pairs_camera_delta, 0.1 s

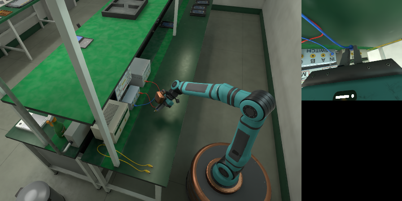R 52 62 1415, -63 69 34, 40 68 -62, 12. Camera 1177, -3 -66 -75

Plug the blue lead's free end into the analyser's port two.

position x=-45 y=+22 z=-17 rotation rx=+0.5 ry=+7.8 rz=+9.8 grip=-12
